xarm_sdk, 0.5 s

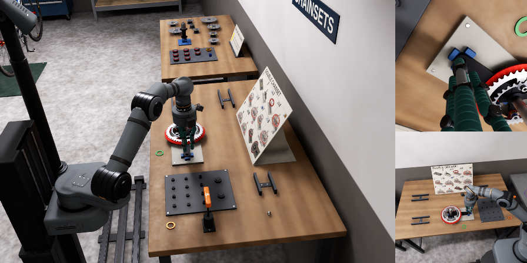R 461 327 71, 1 1 -100, -99 15 -1, 24. Base. Camera 448 -1015 1070, 4 82 -57, 100 -8 -5
arm.set_servo_cartesian([461.0, 326.9, 70.8, -179.6, 0.5, -98.6])
arm.set_gripper_position(161)
base.move(0.0, 0.0, 0.0)

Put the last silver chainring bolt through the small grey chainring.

arm.set_servo_cartesian([547.8, 211.8, 64.8, -178.5, -0.3, -74.7])
